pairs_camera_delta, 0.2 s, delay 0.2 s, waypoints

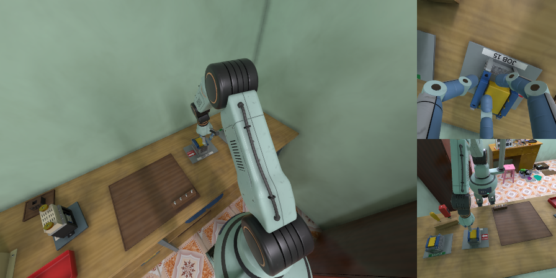R -12 6 863, 11 62 77, -92 35 -15, 29, tips 0 -22 146, 20 11 146, -20 11 147. Base. Camera 768, 0 -68 -73

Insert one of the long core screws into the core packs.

position x=-30 y=+95 z=-74 rotation rx=-0.2 ry=+9.9 rz=+16.8 grip=-15 thumb thumb_x=+0 thumb_y=+6 thumb_z=+0 index index_x=-8 index_y=-4 index_z=-1 middle middle_x=+8 middle_y=-5 middle_z=-1 | base forward=+0 left=+0 turn_left=+0.0
